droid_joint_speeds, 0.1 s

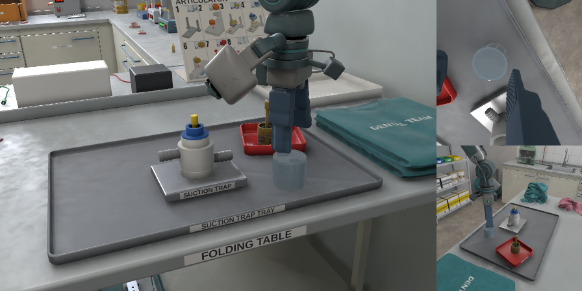R joints -4 42 102 0 35 -17, 587 42 97, 1 0 -100, -36 93 0, 78. Torso joints 323. Base. Camera 142 516 379, 73 -55 -40, -62 -79 -3

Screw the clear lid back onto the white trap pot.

[0.00, 0.00, 0.00, 0.00, 0.00, 0.00, 0.14, 0.000, 0.000, 0.000, 0.00]
